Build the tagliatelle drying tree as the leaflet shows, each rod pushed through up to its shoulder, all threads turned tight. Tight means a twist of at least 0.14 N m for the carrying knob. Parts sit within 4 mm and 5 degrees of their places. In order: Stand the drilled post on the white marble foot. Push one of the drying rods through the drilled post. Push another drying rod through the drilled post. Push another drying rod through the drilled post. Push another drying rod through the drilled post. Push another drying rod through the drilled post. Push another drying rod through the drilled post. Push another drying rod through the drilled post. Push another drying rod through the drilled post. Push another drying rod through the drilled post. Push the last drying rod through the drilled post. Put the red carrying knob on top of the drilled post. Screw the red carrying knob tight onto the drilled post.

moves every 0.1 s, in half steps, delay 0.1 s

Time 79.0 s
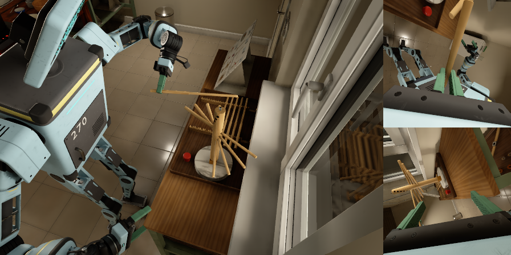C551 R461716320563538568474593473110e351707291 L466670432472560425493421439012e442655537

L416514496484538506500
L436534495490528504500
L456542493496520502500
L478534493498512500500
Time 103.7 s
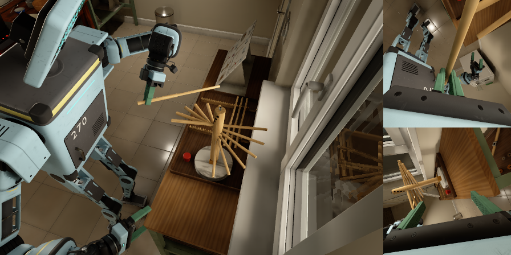C551 R461716321563538568474593473110e352707291 L457660406470584454543469415012e476648504

L438496419514520488500
L442514419512518490500
L450528423510518494500
L460538433508516496500
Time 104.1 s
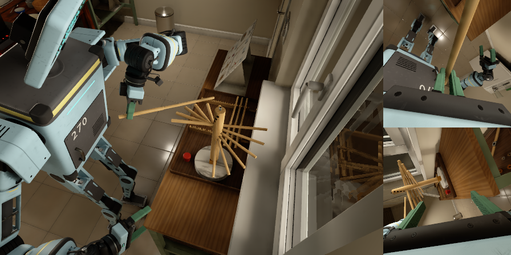C551 R461716320563538568474593473110e351707291 L444660388471591469527477407012e485639476

L469540447506514498500
L479534462504512500500
L489524478502508502500
L496514490502506502500
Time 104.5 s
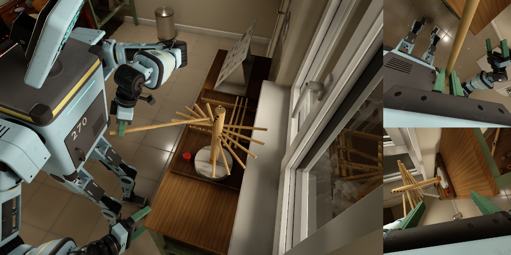C551 R461716320563538568474593473110e351707291 L438668378469592476517481403012e486641459

L500506496
hold
hold
hold
L506498504
